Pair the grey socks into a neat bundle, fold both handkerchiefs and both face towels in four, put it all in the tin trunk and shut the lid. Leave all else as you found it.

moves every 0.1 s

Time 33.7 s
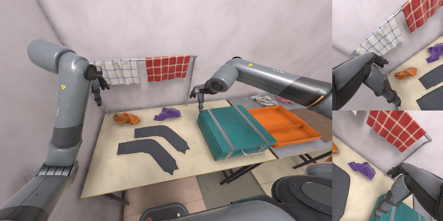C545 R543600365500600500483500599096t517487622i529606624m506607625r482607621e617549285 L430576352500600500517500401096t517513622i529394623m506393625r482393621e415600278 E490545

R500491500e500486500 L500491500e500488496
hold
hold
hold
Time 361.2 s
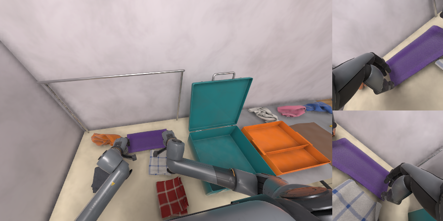C545 R501658338498599515482485597026t517526624i525568625m506568625r486568621e590614269 L444658327497599515518515403026t516474623i525432624m506432624r486432621e416620213 E490545

R499486500 L501487500495500499500
R500495500498500500500 L500495500498500500500
hold
hold
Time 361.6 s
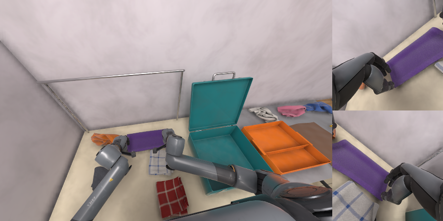C545 R501654338498599510482490598026t517526624i525568625m506568625r486568621e590613272 L444654327498599510518511402026t517474623i525432624m506432624r485431621e416620215 E490545

R503498494499497499500 L504498504499507500500e489495507
R506497488497494499500 L507497509499514500500
R507496486496493499500 L508496511499516500500
R507496486496493498500 L508496510498516500500
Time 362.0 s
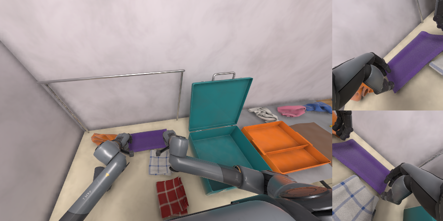C545 R503653333499600506475493597026t517526624i525568625m506568625r486568621e593611271 L447653330500600509502509400027t517474623i525432624m506432624r485431621e410618220 E490545

R508496486496493498500 L509495510498517500500
R508496486495493499500 L508495510499516500500
R508496486495493499500 L508495510499516500500
R508496486496493498500 L508495510499516500500
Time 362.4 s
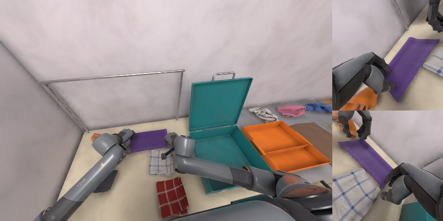C545 R507651326501600499464501593026t517526624i525568625m506568625r486568621e599608270 L451651335501600506475506403027t517474623i525432624m506432624r485431621e403614228 E490545

R508496486496494498500 L508496510498516500500
R507496486496494498500 L509496511498517500500
R507496486496493499500 L509496511499517500500
R507497487496493499500 L508496510499516500500t500503500i500497500m500497500r500497500
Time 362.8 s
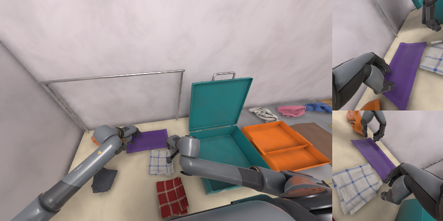C545 R510649320503600494455507589026t517526624i525568625m506568625r486568621e604604268 L454650339502600504452504413027t517475623i525431624m506432624r485431621e398609237 E490545

R506499489497494499500 L510498509499517500500
R503501491497495499500 L512502508500518500500t500503500
R502503492498495498500 L512503507500518500500t500505500i500496500m500496500r500496500
R502503492498495499500e505494502 L512504507500518500500t500503500i500497500m500497500r500497500
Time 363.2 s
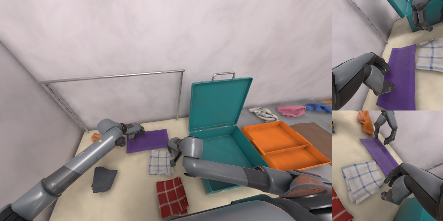C545 R512650316506599491448511585026t517526624i525568625m506568625r486568621e607601268 L459651342502600502430503428036t516479623i526427624m506427624r485427621e396604247 E490545

R502503491498495499500e506493501 L512503508500518500500t500506500i501494500m500494500r499494500
R503503491498496499500 L513503507500519500500t500503500i500498500m500497500r500498500
R503503492499496499500 L513504507500519500500t500507500i501494500m500493500r499494500
R502503492499495499500 L513504507500518500500t500503500i500498500m500498500r500498500
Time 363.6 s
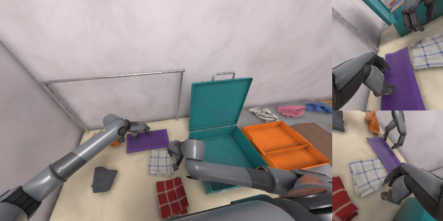C545 R513651312508599489443514581026t517526624i525568625m506568625r486568621e609599268 L465653346503600502413503450047t516485623i526422624m506421624r485421621e397601256 E490545

R502503492498495499500 L513503507500518499500t500507500i501493500m500494500r499493500
R502503492498496499500 L512504507500519500500t500502500i500498500m500499500r500498500
R502503492498496499500 L512504507500519500500t500507500i501494500m500494500r499493500
R502502492498496499500 L511503507500517500500t500506500i501494500m500494500r499494500
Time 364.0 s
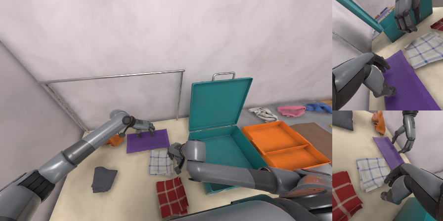C545 R514653309511599487438517576026t517526624i525568625m506568625r486568621e610597268 L470654349503600501403503476058t516491623i527416624m506416624r484415621e402599266 E490545

R502501495499497499500 L508501504500511500500
L503500501
hold
hold
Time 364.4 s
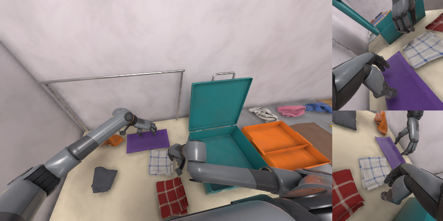C545 R514653308512598487436518575026t517526624i525568625m506568625r486568621e610597268 L471654349503600501402503483065t516494623i527412624m506412624r484412621e404598270 E490545

hold
L500506500
L499512499
L499515499500500501500
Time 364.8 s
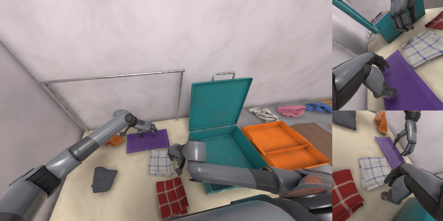C545 R514653308512598487436518575026t517526624i525568625m506568625r486568621e610597268 L471658349503600500402503482065t516494623i527412624m506412624r484412621e404599270 E490545

L499515499
L499515499
L499515499500500501500
L499514499
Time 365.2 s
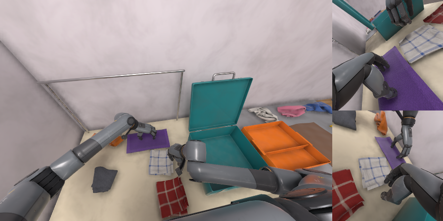C545 R514653308512598487436518575026t517526624i525568625m506568625r486568621e610597268 L470664349502600500402502483065t516494623i527412624m506412624r484412621e406600269 E490545

L499513498500500501500
L499509499
hold
Lt501501500
hold
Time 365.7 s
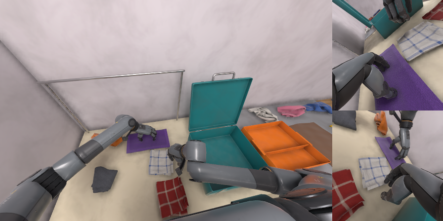C545 R514653308511598487436518575026t517526624i525568625m506568625r486568621e610597268 L470667349501600500402501483065t516494623i527412624m506412624r484412621e407601269 E490545

Lt501499500i500501500r500503500
Lt501494500i500504500m500501500r501507500
Lt501490500i500506500m500502500
Lm500503500
Lt500492500i500505500m500504500r500503500
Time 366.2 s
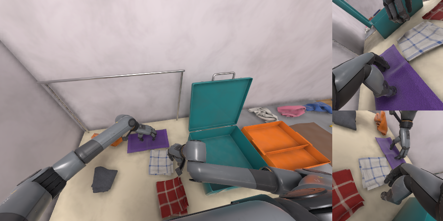C545 R514653308511598487436518575026t517526624i525568625m506568625r486568621e610597268 L470667349501600501402501483056t517487623i527417624m506414624r484419621e407601269 E490545

Lt500494500i500505500m500504500r500503500
Lt500494500i500505500m500504500r500504500
Lm500504500r500504500
Lt500495499i500504500m500504500r500504500
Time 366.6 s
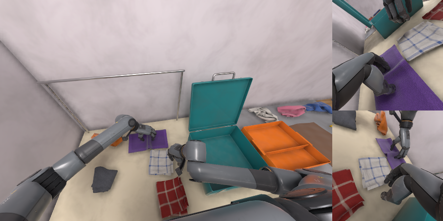C545 R514653308511598487436518575026t517526624i525568625m506568625r486568621e610597268 L470667349501600501402501483046t517482624i526421624m506419624r485423621e407601269 E490545

Lr500504500
Lt500496500i500504500m500503500
Lt500496500i500504500m500503500r500503500
Lt500495500i500505500m500504500
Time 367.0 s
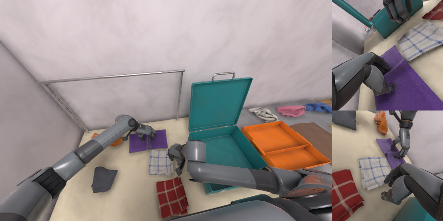C545 R514653308511598487436518575026t517526624i525568625m506568625r486568621e610597268 L470667349501600501402501483038t517478623i526425624m506422624r485427621e407601269 E490545

Lt501491498i499507499m500505499r500503500
L499500499t501490498i499507499m500505499r500503500
Lt501491498i500506499m500505500r500503500
L500500500500500499500t500496500r500503500
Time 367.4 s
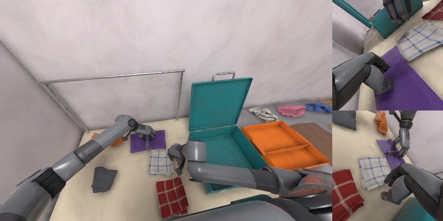C545 R514653308512598487436518575026t517526624i525568625m506568625r486568621e610597268 L470667348501600500402501483022t518469621i525432624m506428623r485430621e407601269 E490545

Lt500498500i500503500m500503500r500503500
Lr500504500
Lt500501500
Lt499502501i500500501r500503500
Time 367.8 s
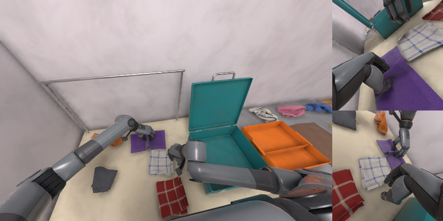C545 R514653308512598487436518575026t517526624i525568625m506568625r486568621e610597268 L470667348502600500402502483020t518468622i525434624m506431624r486435621e407601269 E490545

Lt499503501
Lm500500501
Lt500502501m500501501r500501500
Lt500500501r500501500
Lt500496499i500503499m500503499r500502500
L499501500t501492498i500505499m500504499
Lt501486496i499509498m500506499r500502500
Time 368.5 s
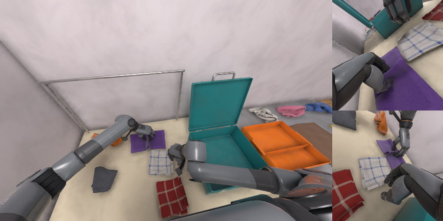C545 R514653308512598487436518575026t517526624i525568625m506568625r486568621e610597268 L470667348502600500402502483015t517466622i525437624m506434624r486438621e407601269 E490545

Lt502484495i499509497m500505499
Lt501486495i499509497m500505498r500502500
Lt501487496m500505499r500502500
hold
Lr500502500
Lt502486495i499510497m500505498
Lr500502500
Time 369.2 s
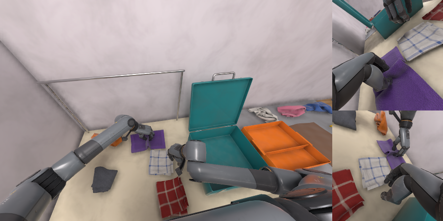C545 R514653308512598487436518575026t517526624i525568625m506568625r486568621e610597268 L470667348502600500402502483008t517462622i525438624m506437624r486440621e407601269 E490545

hold
Lm500505499
hold
Lr500501499
Lt502485495i499511497r500502499
L500499500
L502493501m500505498
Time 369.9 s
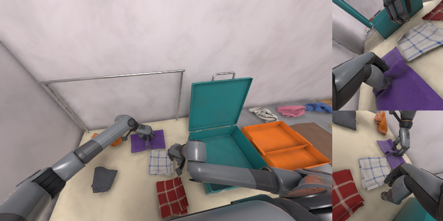C545 R514653308512598487436518575026t517526624i525568625m506568625r486568621e610597268 L470667348502600500402502483007t517462622i525439624m506438624r486442621e407601269 E490545

L503487502t502484494i499512496m500506498r500502500
L503483502500500499500
L503482501
L504482501500500499500
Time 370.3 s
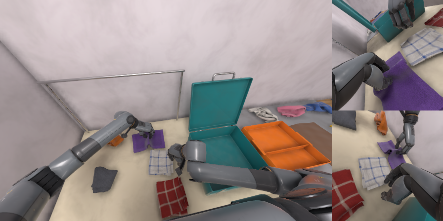C545 R514653308511598487436518575026t517526624i525568625m506568625r486568621e610597268 L472659349503600500402503482007t517462622i525439624m506439624r487443621e406600270 E490545

L504482502
L506479503500500499500
L508476503500500498500
L509475502501500497500
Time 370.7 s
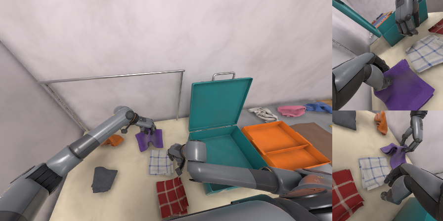C545 R514653308512598487436518575026t517526624i525568625m506568625r486568621e610597268 L474650350505600501402505482007t517462622i525439624m506439624r487443621e405598271 E490545

L509476502501500497500
L510475503500500497500
L510475503500500498500
L510475503500500498500
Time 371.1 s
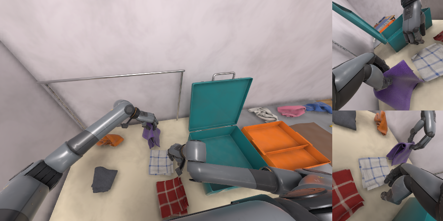C545 R514653308512598487436518575026t517526624i525568625m506568625r486568621e610597268 L479639351509600502402509482007t517462622i525439624m506438624r487443621e405596273 E490545

L509477502500500498500
L506485501m500506498
L502495500500500499500r500501500
hold
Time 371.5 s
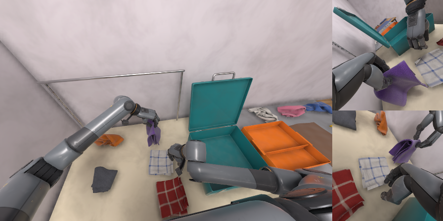C545 R514653308512598487436518575026t517526624i525568625m506568625r486568621e610597268 L481634352510599502402510482007t517462622i525439624m506439625r487444621e405594275 E490545

hold
Lt502484494
hold
hold
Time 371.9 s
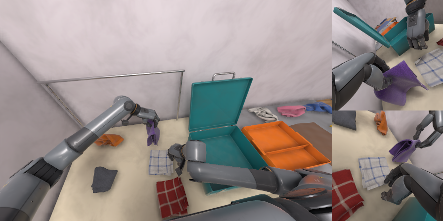C545 R514653308512598487436518575026t517526624i525568625m506568625r486568621e610597268 L481634352510599501402511482007t517462622i525439624m506439625r487444621e405595275 E490545

hold
hold
hold
hold
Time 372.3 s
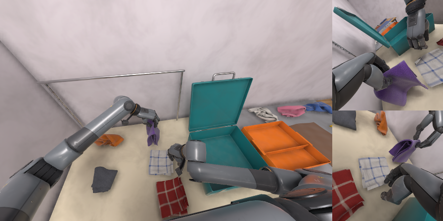C545 R514653308512598487436518575026t517526624i525568625m506568625r486568621e610597268 L481634352510599501402511482007t517462622i525439624m506439625r487444621e405595275 E490545

hold
hold
hold
hold
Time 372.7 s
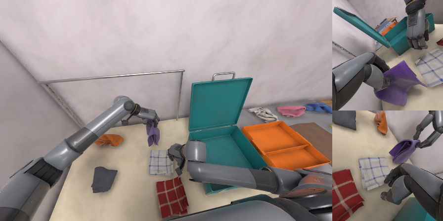C545 R514653308512598487436518575026t517526624i525568625m506568625r486568621e610597268 L481634352510599501402511482007t517462622i525439624m506439625r487444621e405595275 E490545

hold
hold
hold
hold
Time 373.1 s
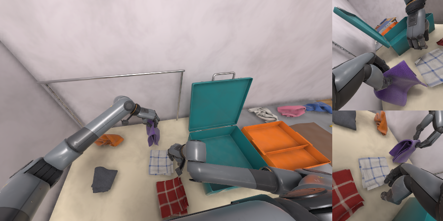C545 R514653308512598487436518575026t517526624i525568625m506568625r486568621e610597268 L481634352510599501402511482007t517462622i525439624m506439625r487444621e405595275 E490545

hold
hold
hold
hold
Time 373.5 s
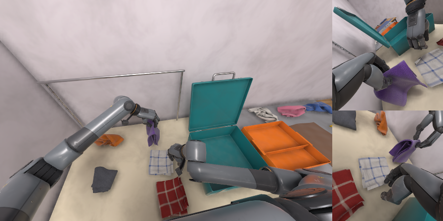C545 R514653308512598487436518575026t517526624i525568625m506568625r486568621e610597268 L481634352510599501402511482007t517462622i525439624m506439625r487444621e405595275 E490545

hold
hold
hold
hold
hold
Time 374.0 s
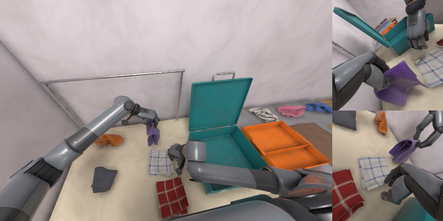C545 R514653308512598487436518575026t517526624i525568625m506568625r486568621e610597268 L481634352510599501402511482007t517462622i525439624m506439625r487444621e405595275 E490545

hold
hold
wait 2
L512500503501500498500
L525499506501500497500
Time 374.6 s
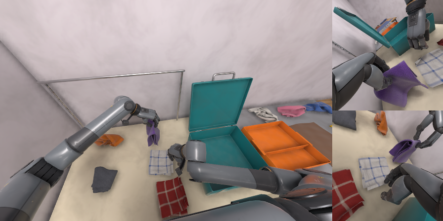C545 R515653308512598487436518575026t517526624i525568625m506568625r486568621e611597268 L483634353512599502402512482007t517462622i525439624m506439625r487444621e406595275 E490545

L531499507501500497500
L531499507501500497500
L530499507501500496500
L529499506501500496500
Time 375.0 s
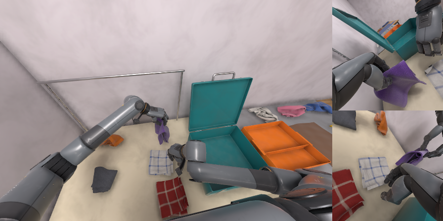C545 R514653308512598487436518575026t517526624i525568625m506568625r486568621e610597268 L496634356516599503403516483007t517462622i525439624m506439625r487444621e414596280 E490545

L529499506501500496500
L531499506501500496500
L531499507501500496500
L528500507501500496500e517498509
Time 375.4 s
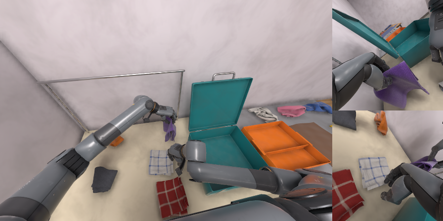C545 R514653308512598487436518575026t517526624i525568625m506568625r486568621e610597268 L509634359522598504404522483007t517461622i525439624m506438625r487444621e423597284 E490545

L514505503501500496500
L500510500
L493514499500500497500i499513496
L492514499500500497500
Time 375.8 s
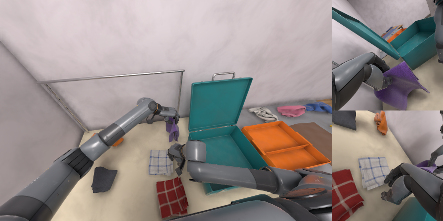C545 R514653308512598487436518575026t517526624i525568625m506568625r486568621e610597268 L512637359526596504405526483006t517461622i525439625m506438625r487444621e425598284 E490545

L490511498501499497500t502484494
L487508498501499496500r500501500
L485508497501500495500
L484508497501500495500
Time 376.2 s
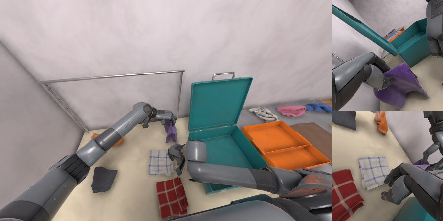C545 R514653308511598487436518575026t517526624i525568625m506568625r486568621e610597268 L507642359532595506407532483006t517461622i525439625m506438625r487444621e422601279 E490545

L485507497501500495500
L486508497501500495500m500507497
L485510497501500495500
L484514497501500495500
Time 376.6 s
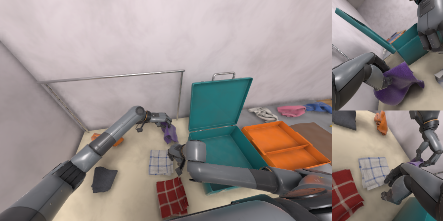C545 R514653308511598487436518575026t517526624i525568625m506568625r486568621e610597268 L501645357538592507410539483006t517461622i525439625m506438625r487444622e419604275 E490545

L483515497501501494500
L484515497501501494500
L484514497501500494500
L485514497501500494500
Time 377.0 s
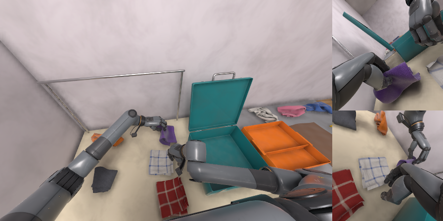C545 R514653308512598487436518575026t517526624i525568625m506568625r486568621e611597268 L494651356546588509413547485006t517461622i525439625m506439625r487444621e418607270 E490545

L486515497501500494500
L487514498501500494500
L487513498501500494500
L488513498501500494500
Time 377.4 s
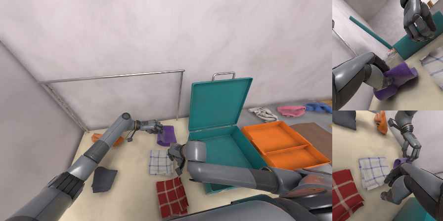C545 R514653308512598487436518575026t517526624i525568625m506568625r486568621e610597268 L489657355554583510418555485006t517461622i525439625m506439625r487444621e419609268 E490545

L488514497501500494500
L489513498501500494500
L493508499
L498502500500500499500
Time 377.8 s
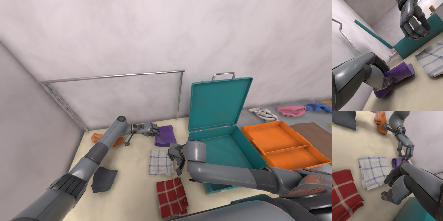C545 R514653308512598487436518575026t517526624i525568625m506568625r486568621e610597268 L485662354560579511422561486006t517461622i525439625m506439625r487444621e421611267 E490545

L500500500
hold
hold
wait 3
L496501499501500496500
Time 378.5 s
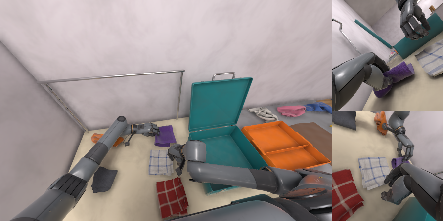C545 R514653308511598487436518575026t517526624i525568625m506568625r486568621e610597268 L484662354561579511423562486006t517461622i525439625m506439625r487444621e421611267 E490545

L494502499501500493500t502486495i499512496m500506498
L495502499501500495500t502490497i499510497m500505498
L498500500t502492497i499508497
L499499499t501495499i500506498m500503499r500499500
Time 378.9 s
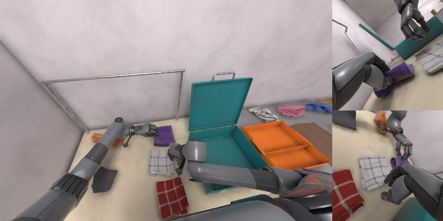C545 R514653308512598487436518575026t517526624i525568625m506568625r486568621e611597268 L483663354565575512427567487006t517462622i525440625m506439625r487444621e422611268 E490545

L499498499499500501500t501502500i500502499m500501499r500496500
Lt500511501i501494500m500495500r499489499
L499499500500500501500t500506501i500498500m500499500r499495499
L499499500t500510501i501493500m500494500r499492500
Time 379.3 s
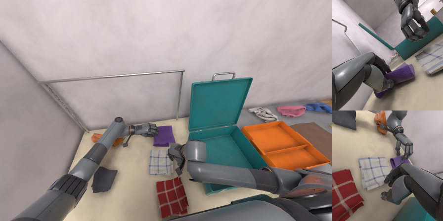C545 R514653308512598487436518575026t517526624i525568625m506568625r486568621e610597268 L482662354564576512426565486017t517470624i525436625m506436625r486436621e421611267 E490545

L499499500500500501500t500503500i500498500m500498500r500498500
L499499500t500507500i501493500m500493500r499493500
L498498500500500501500t500508500i501491500m500491500r499491500
L493498499499500503500
